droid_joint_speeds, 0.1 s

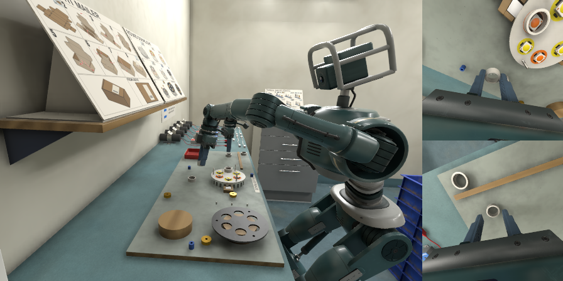R joints 116 66 -114 111 -80 86 -133, 418 -318 57, 0 0 -100, 9 100 0, 42. L joints 110 -3 -111 65 -74 79 -96, 538 -42 77, 18 7 -98, -35 94 0, 32. Torso joints 251. Base. Camera 455 828 392, 5 -97 -25, -100 -6 3

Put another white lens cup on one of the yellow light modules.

[0.00, 0.00, 0.00, 0.00, 0.00, 0.00, 0.00, 0.62, 0.29, 0.27, 0.04, 0.76, 0.11, 0.06, 1.06, 0.76, 0.001, 0.000, 0.000, 0.00]
